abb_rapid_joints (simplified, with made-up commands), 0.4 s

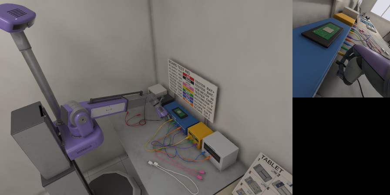R joints -11 69 168 -43 -71 127, 706 0 26, 29 -3 -96, -9 -100 1, 0, tips 17 38 105, 19 56 104, 7 32 70, -8 29 64, -17 31 57. Torso joints 697. Base. Camera 27 -977 1098, 38 73 -57, 84 -53 -12
MoveAbsJ [-11.2,68.9,168.4,-43.0,-71.1,127.1], v10, fine, tool0;
g_MoveTo 0.0;
Set_thumb [16.7,37.8,104.5];
Set_index [19.1,56.5,103.7];
Set_middle [6.9,32.2,70.0];
Set_ring [-7.5,28.6,64.0];
Set_little [-17.0,30.9,56.6];
Set_torso [697.2];
Set_base [0.0,0.0,0.0];

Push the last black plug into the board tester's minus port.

MoveAbsJ [-11.1,69.5,186.0,-42.6,-73.5,128.8], v200, fine, tool0;
Set_thumb [20.4,57.6,87.4];
Set_index [23.2,39.3,92.1];
Set_middle [6.8,32.2,70.2];
Set_ring [-7.7,28.7,62.5];
Set_little [-16.5,31.0,57.3];
